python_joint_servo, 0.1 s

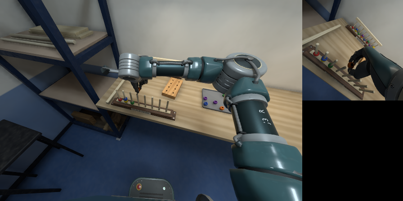R joints 97 15 -91 103 59 -91 92, 530 93 1045, 1 -1 -100, 100 -6 1, 14, tips 15 32 124, 24 62 125, 6 60 125, -10 43 56, -22 42 51. Torso joints 700. Base. Camera 132 2 1418, 65 3 -76, 5 -100 0
arm.servo_j([1.699, 0.254, -1.592, 1.803, 1.035, -1.589, 1.609])
arm.gripper.move(0.014)
arm.move_thumb(0.015, 0.032, 0.124)
arm.move_index(0.024, 0.062, 0.125)
arm.move_middle(0.006, 0.060, 0.125)
arm.move_ring(-0.010, 0.043, 0.056)
arm.move_little(-0.022, 0.042, 0.051)
torso.move(0.700)
base.move(0.000, 0.000, 0.000)

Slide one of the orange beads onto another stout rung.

arm.servo_j([1.695, 0.247, -1.594, 1.807, 1.031, -1.592, 1.618])
arm.gripper.move(0.000)
arm.move_thumb(0.015, 0.044, 0.121)
arm.move_index(0.022, 0.056, 0.123)
arm.move_middle(0.006, 0.055, 0.123)
arm.move_ring(-0.010, 0.044, 0.056)
